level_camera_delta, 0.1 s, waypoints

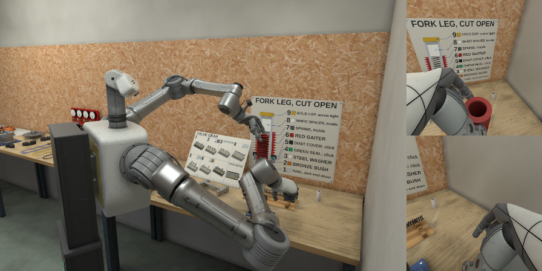R 340 568 1111, 3 86 50, 100 0 -6, 30, tips 13 19 134, 17 83 135, 7 47 80, -11 44 72. L 274 347 1275, 50 82 -28, -47 0 -88, 29, tips 13 -18 134, 16 -78 135, 7 -49 68, -11 -47 60. Base. Camera 741, 0 26 97, 100 0 0

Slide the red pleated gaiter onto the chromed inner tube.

R500499501500499500501t500500500i500500500m500500500r500500499 L503514500500500500484t498480496i503520495m500501501r500501500 B500501500
